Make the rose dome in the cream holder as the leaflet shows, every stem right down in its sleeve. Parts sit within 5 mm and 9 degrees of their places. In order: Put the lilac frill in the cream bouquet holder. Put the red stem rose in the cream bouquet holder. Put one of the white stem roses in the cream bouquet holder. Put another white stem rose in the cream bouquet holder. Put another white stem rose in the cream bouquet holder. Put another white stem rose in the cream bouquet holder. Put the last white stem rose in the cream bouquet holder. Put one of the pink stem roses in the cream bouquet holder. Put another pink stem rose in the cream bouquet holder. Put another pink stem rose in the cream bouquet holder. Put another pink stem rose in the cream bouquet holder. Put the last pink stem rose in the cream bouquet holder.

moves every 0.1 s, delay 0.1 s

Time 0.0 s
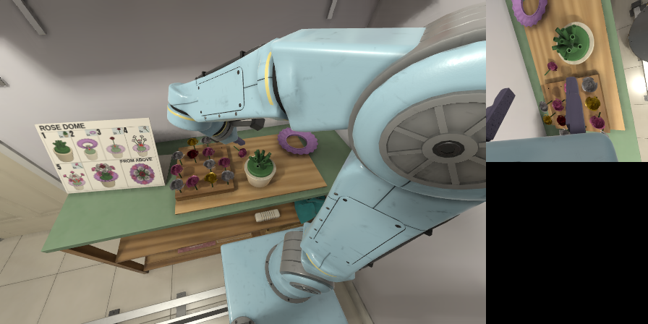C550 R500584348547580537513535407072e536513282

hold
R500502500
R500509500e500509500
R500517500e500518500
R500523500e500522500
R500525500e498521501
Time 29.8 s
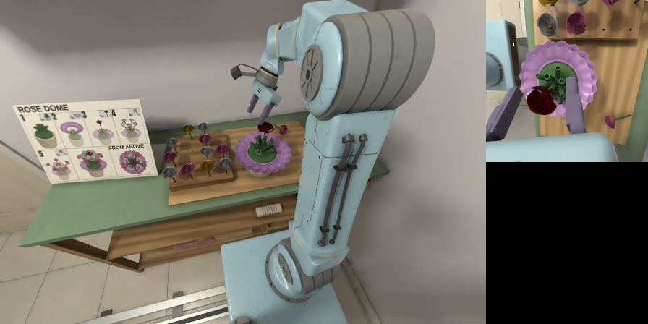C550 R503579378460590482461502592060e532517307

R448523500501516499500
R449531501501517500500
R456537501501516500500
R461543502500516501500
R468546502500516501500
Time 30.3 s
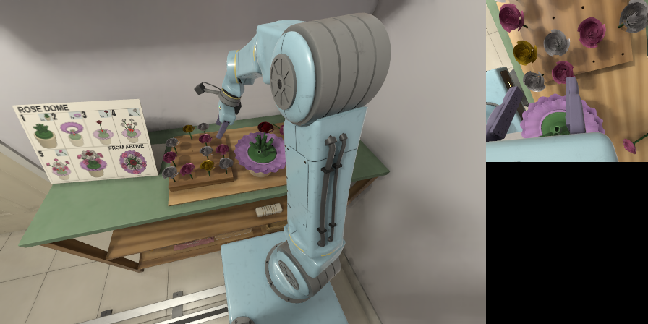C550 R476595378458591495490500599060e523519308

R477544502501515501500
R486534501501511501500
R494521501500507501500
R498511500500504500500
hold
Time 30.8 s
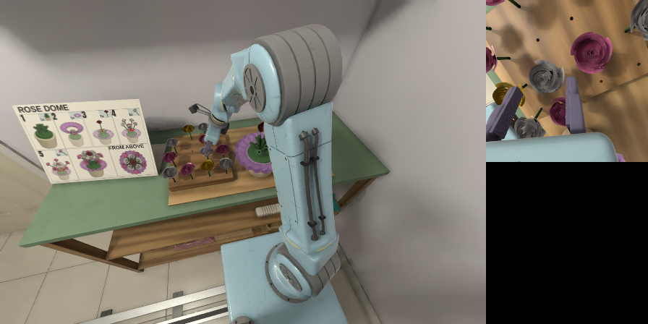C550 R467611379456590504509500600060e515522313

hold
hold
R498510499
R496520497e491505506
R491527498
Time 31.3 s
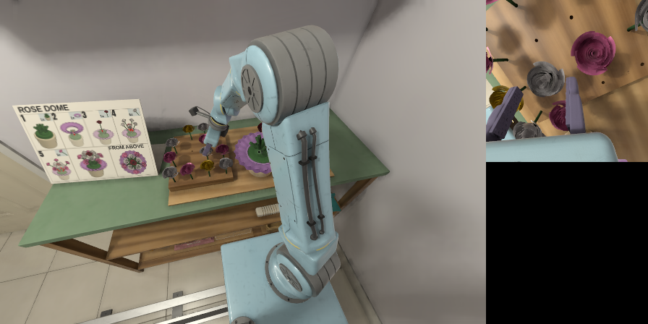C550 R467615378457590505511500599060e514522313

R488526499
R491520499
R495510498
R498505498500500500460
R499505499501499500460
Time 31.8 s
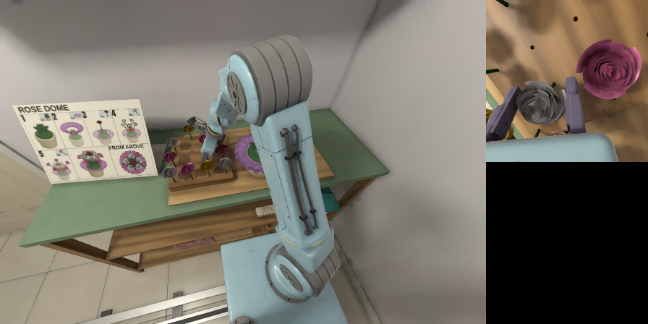C550 R463624378456590504511501599059e509526318

R500504499502499500460
R500501500502500500490
R500501501501500500490
R500501501501500500490
hold
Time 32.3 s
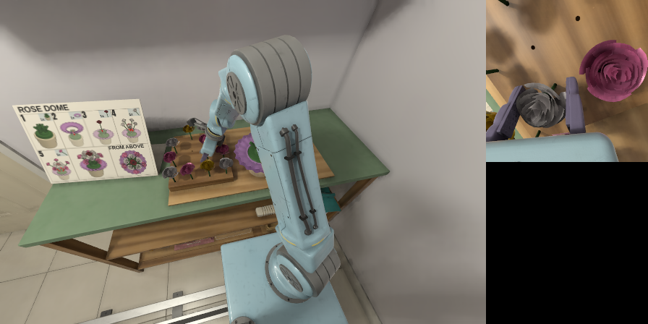C550 R463625377456590504511501599053e509526318

R500497501
R500492501
R500482501
R500474502
R500472501
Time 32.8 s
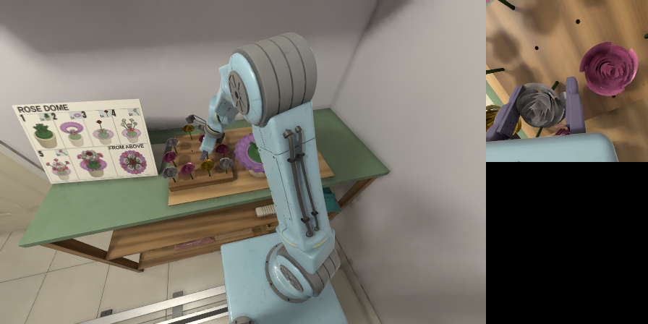C550 R463620377456590504511500599053e510525316

R500475500
R500485500
R500495500
hold
hold
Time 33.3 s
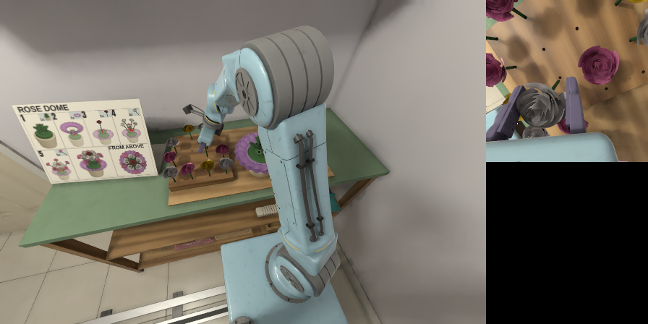C550 R463611377456590505511500599052e513522311

R500493500
R501484500500499500500
R507469499501495499500
R516458499503489498500
R528451498507479497500
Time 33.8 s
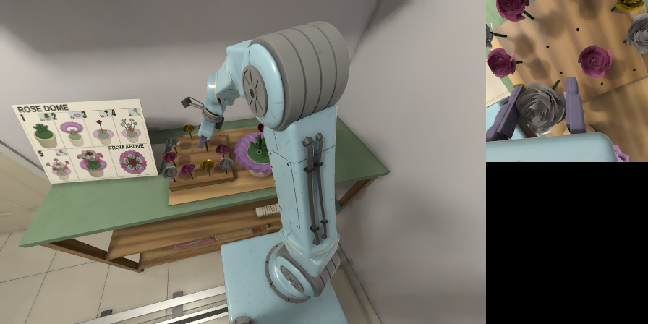C550 R465601377457590504505498600052e515521309

R536452496509470496500
R540457493510464496500
R539464492510461497500
R538470492510460497500
R539473491509461498500
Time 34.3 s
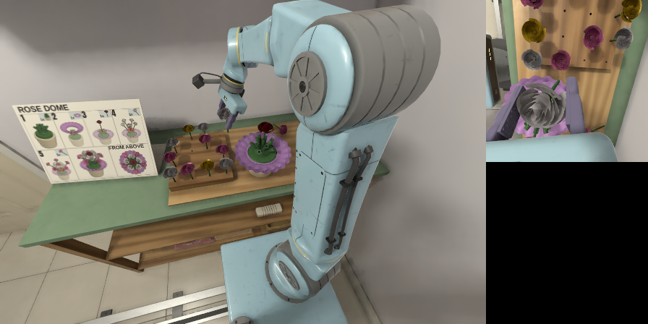C550 R484578374463593495447483583052e527516301

R538476490508462499500
R540478489508462500500
R540481489507464500500
R542483489506464501500
R543486490505466501500e512498495
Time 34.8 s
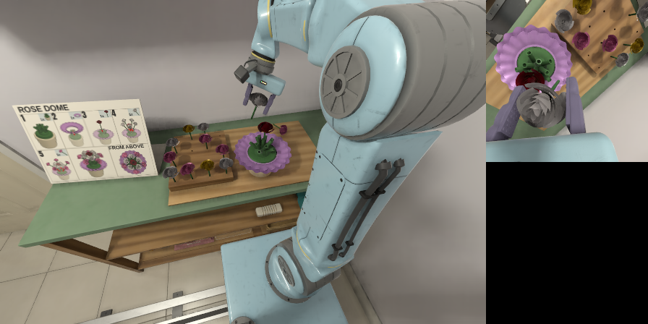C550 R504567369470594487409475533052e534514296

R544490490505467502500e512499496
R546491490505466503500
R545500490504466503500
R544518490503464503500
R539534491503465504500
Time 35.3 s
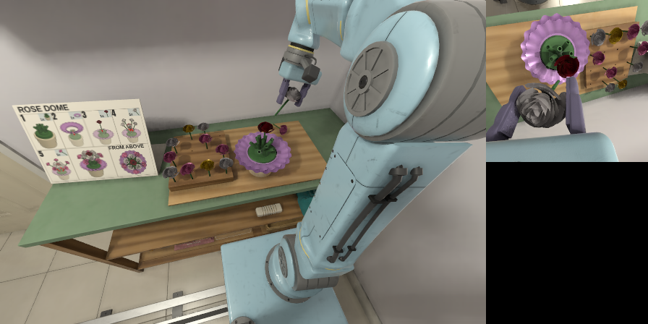C550 R530563363478595478411471466052e539514293

R517543494502473504500
R497542497502482502500
R490532500501491501500
R493518500
R496507500
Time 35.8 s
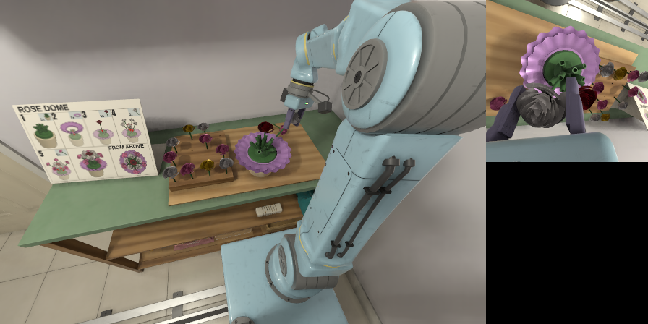C550 R535582361482594472430468436052e540514296

hold
hold
R498504501
R496508502
R495510502
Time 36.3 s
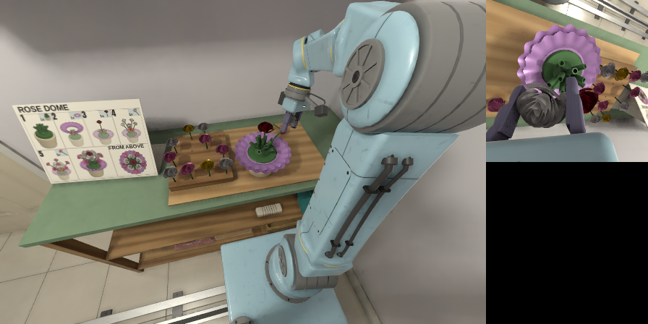C550 R533585362482594473430468436052e540514297

R495509501
R495509500
R495510500
R493513500
R492515501
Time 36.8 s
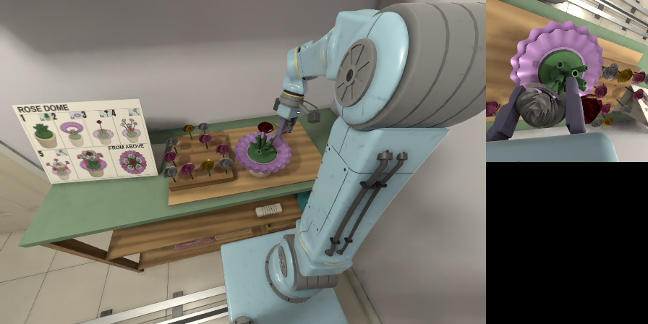C550 R531589362482594473430468436052e539515299

R493514500
R495510500
R498505500
R499502500
hold
hold
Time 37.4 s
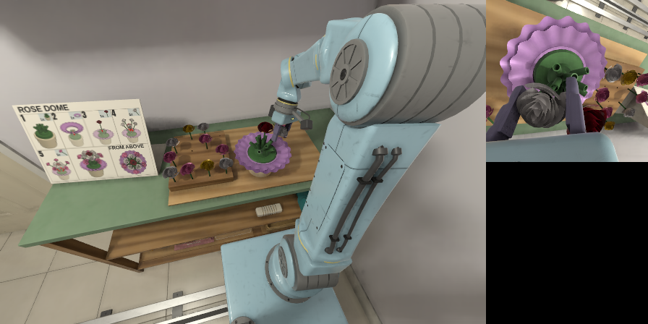C550 R527595362482595473430468436052e538515301

R500502500500500500510
R500502500500500500507
R500501500
hold
R500496501
R501489502
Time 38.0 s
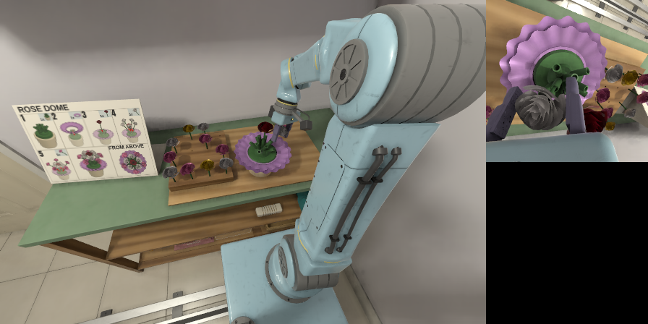C550 R527596362482595473430468436060e538515301

R501477504
R501462509500501499500
R487457508499505498500
R463460503498512496500
R446473498497518494500
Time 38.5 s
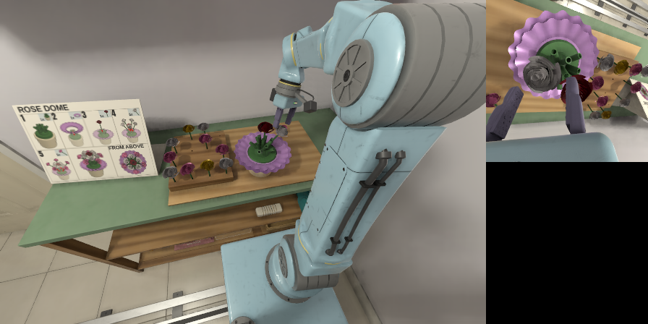C550 R527583365483595473429469437060e538515299

R443490496497523493500
R445503496497527492500
R450515495497529492500
R455525495497529492500
R461532496496530492500
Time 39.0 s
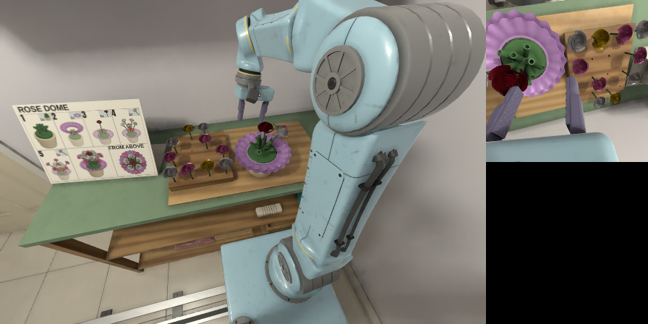C550 R497577363484596476405479477060e533515299

R466542496496533491500
R473550497497533491500
R481552498498532492500
R488551499498531492500
R495538500498523494500
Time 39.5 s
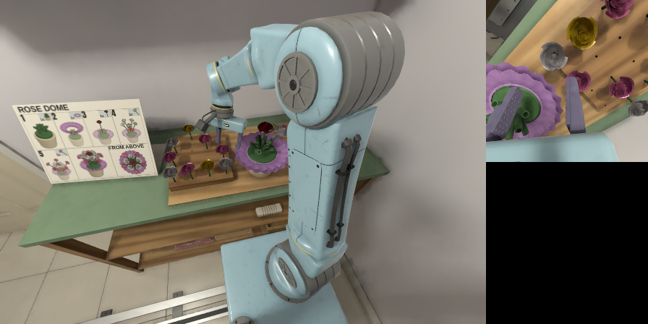C550 R480600361486597479407494535060e524518306

R498525500499514497500
R500511500500507499500
R500503500
hold
hold
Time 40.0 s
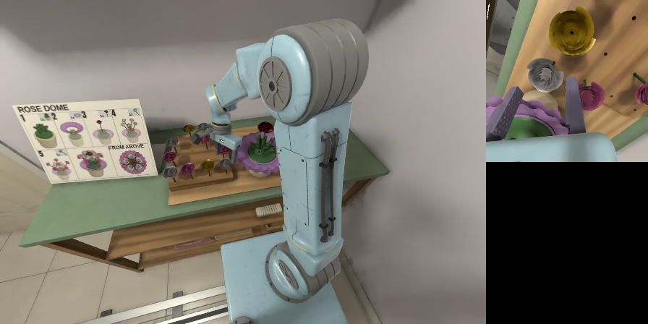C550 R479612361487597481418500557060e520520310

R501509498
R501519495
R499527493
R498527494
R499520495
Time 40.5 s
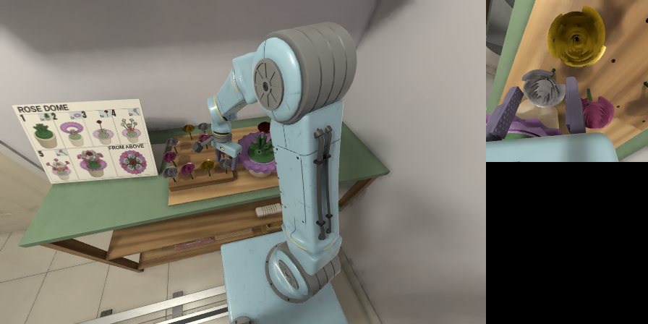C550 R479621359487597481418500557060e519521312

R500511496
hold
R500501500
hold
R500500500501500499460
R500500500501500499460
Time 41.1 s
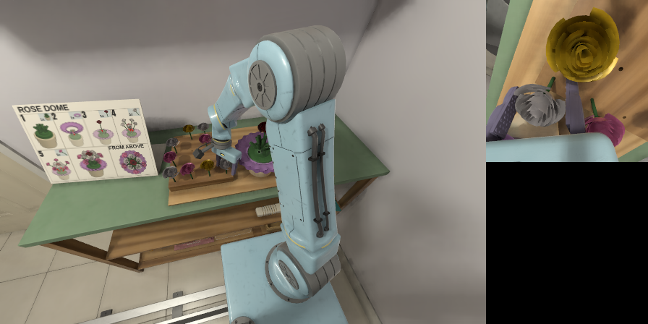C550 R478625358487597481418500557060e517522314

R500500500500500500460
R501500500500500500460
R500500500500500500490
R500500500500500500490
R500498500500500500490
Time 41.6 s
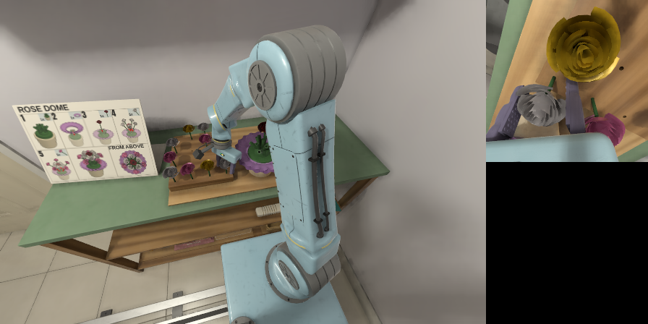C550 R479625358488598482418500557051e517522314

R500494500
R500486500
R500479500
R500474500
R500474500
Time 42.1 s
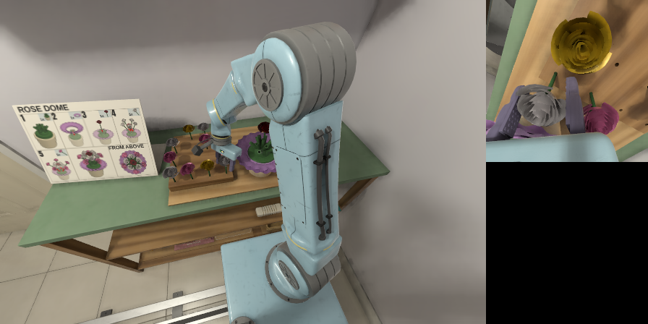C550 R479621358488598482418500557051e519521311

R500481500
R499491500
hold
R500500500
hold
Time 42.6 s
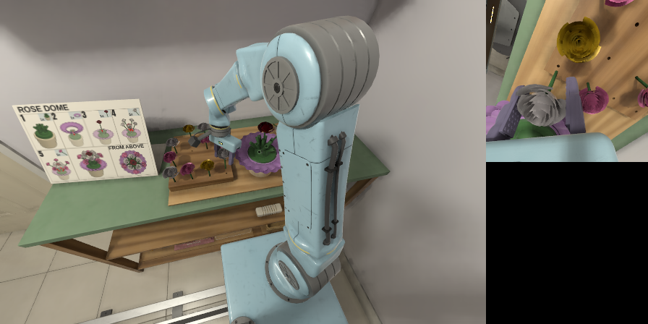C550 R479611358488598482418500557051e521519307

R500496500
R500489500
R505478499502500501500
R514465498505499502500
R527457495510499502500
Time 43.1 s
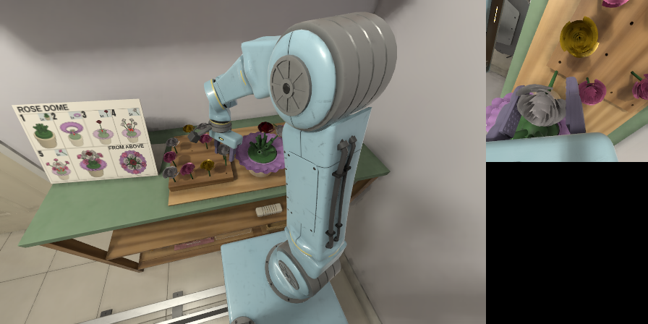C550 R479607358487598483418499557051e523518304

R541457493516499503500
R551461491519499503500
R557464491520498503500
R555474493519499503500
R552485495516499502500
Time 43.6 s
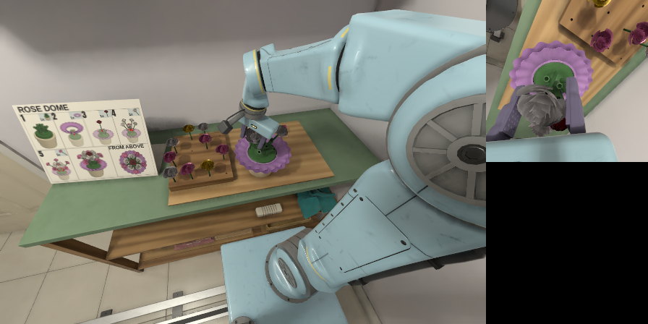C550 R505583354481597514417476551051e542512276

R537497499510499501500
R517508505504500500500
R503510506
R499506503
R500501500
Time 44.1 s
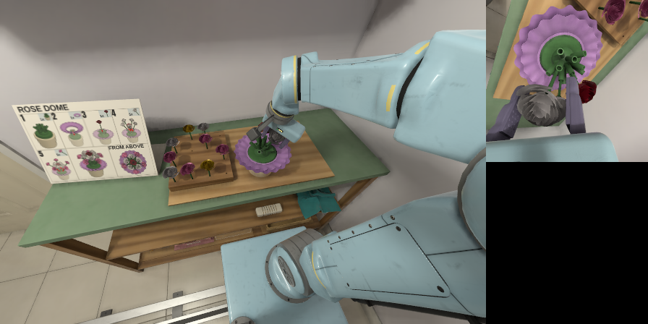C550 R518584354479594526417469547051e548514264

hold
hold
R499503504
R498507507
R498509507
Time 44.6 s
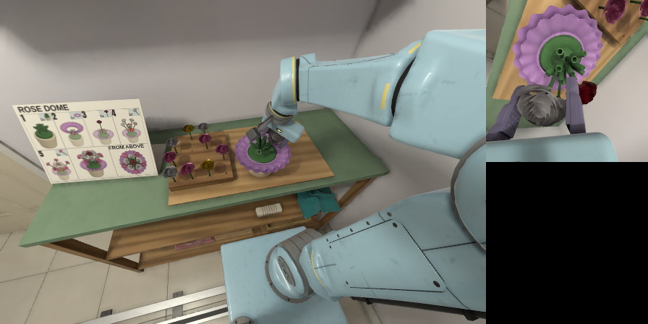C550 R517585356479594526417469547051e547513266

R499508505
R499509504
R499510505
R498513506
R498515508
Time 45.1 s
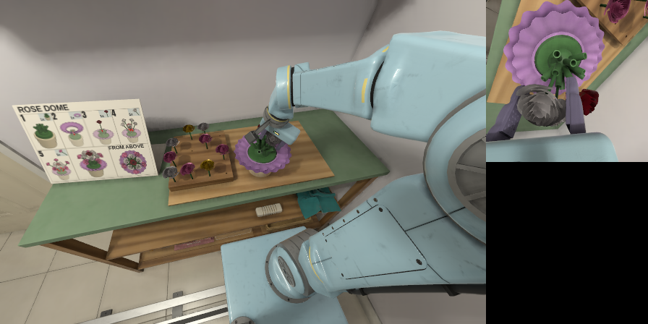C550 R517590358479594526417469547051e545513270

R498514507
R499510505
R499505502501500500500
hold
hold
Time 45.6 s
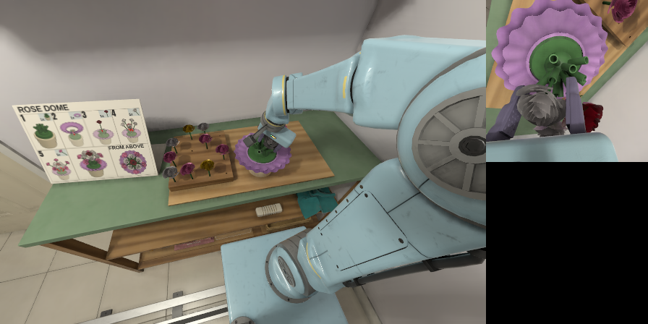C550 R516595361479594527417468547051e543513275

hold
R500501501500500500510
R500501501500500500509
hold
hold
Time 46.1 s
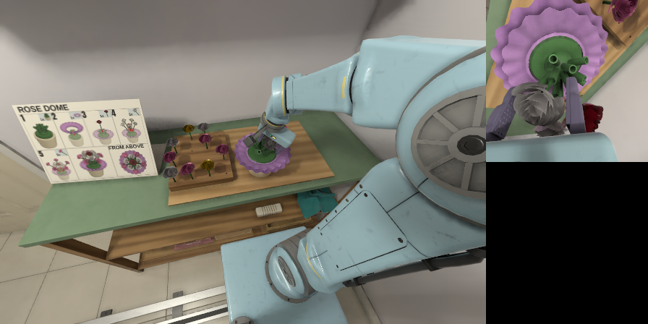C550 R516595361479594527417469547060e543513275

R500496499
R500489498
R501477494
R503463489499500501500
R489461487498502502500
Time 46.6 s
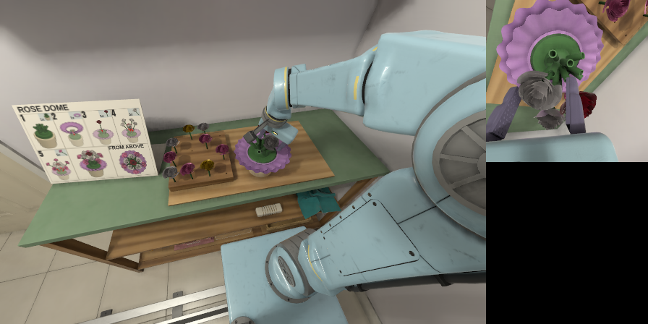C550 R516588359479594527417468547060e545513272

R461473488496506503500
R440491491493510505500
R434505494491514508500
R433515498488517510500
R433522499486519510500
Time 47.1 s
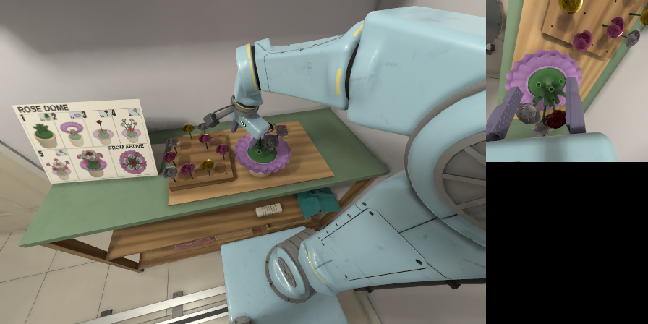C550 R491580354474594520431467564060e543513272

R436526500485520510500
R436529500484521510500
R438532501483521509500
R439536500483521508500
R445538500484519507500
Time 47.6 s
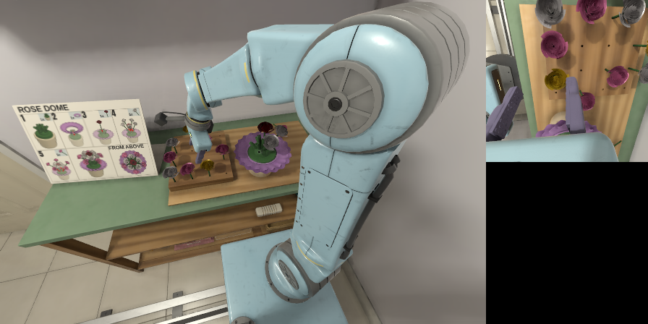C550 R457595354463593504466482592060e528515294

R454537499486515505500
R466532500489512504500
R481524500493508503500
R492514500497504502500
hold
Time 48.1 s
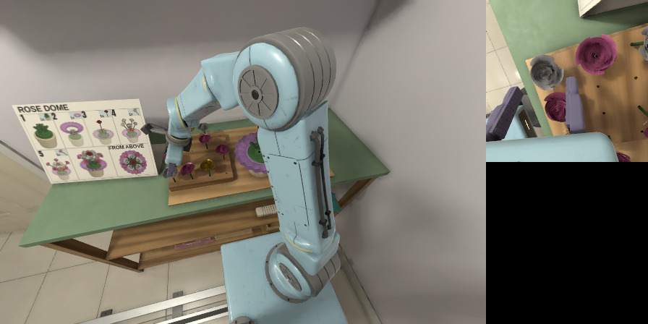C550 R439611353457590495488499599060e513522310

hold
hold
hold
R496510498
R492520496
R488527496
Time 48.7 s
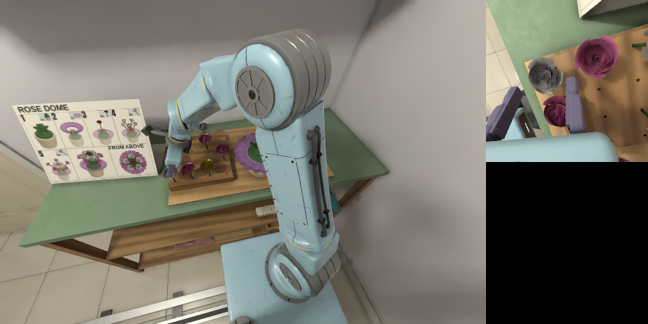C550 R438612353456590495488500599060e512523311

R487526497
R490519498
R496510498
R499503498
hold
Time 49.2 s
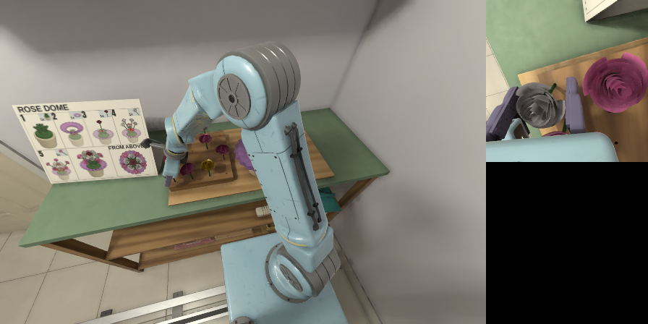C550 R433625352456590495488500599060e506527316

hold
R500500500500500499460
R500500500500500499460
R500500500500500500460
R500500500500500500490
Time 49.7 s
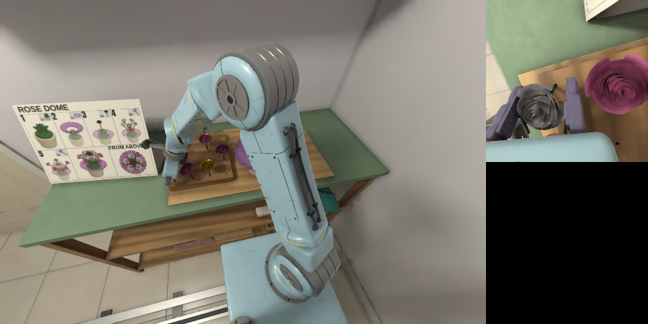C550 R432625351457590495488500599054e505527316

R500500500500500500490
R500500500500500500490
R500499501
R500495501
R500490500
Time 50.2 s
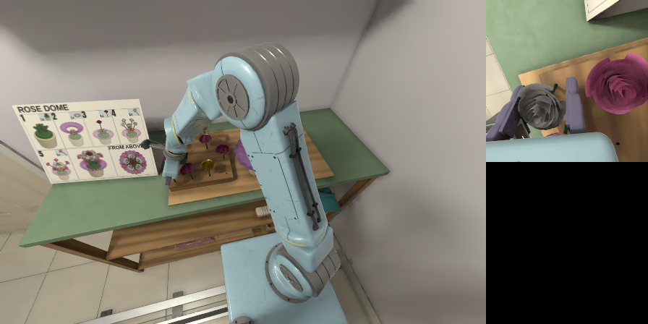C550 R432625351457590495488500599051e505527316

R500482500
R500476500
R500474501
R500476500
R500486500
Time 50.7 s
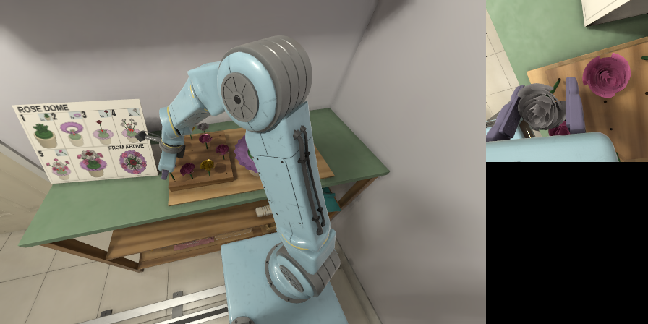C550 R432615351457590495488500599051e508524311

R500495500
hold
hold
R500493500
R502484500
